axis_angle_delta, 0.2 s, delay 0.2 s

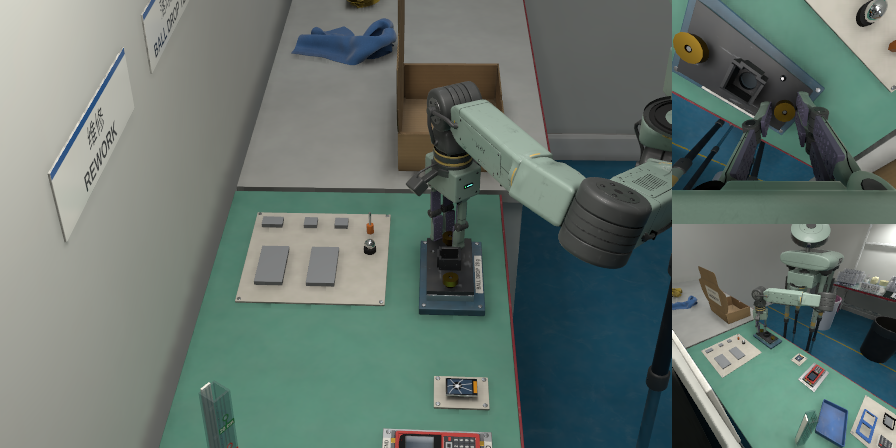R 568 -85 56, 0 0 -100, 41 -91 0, 31. Base. Camera 892 1244 1059, -8 -81 -58, -99 13 -4

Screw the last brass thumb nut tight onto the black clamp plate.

position: 0.0 0.0 0.0; rotation: 0.00 0.00 1.00 48.6; gripper: 1.9
base: 0.0 0.0 0.0
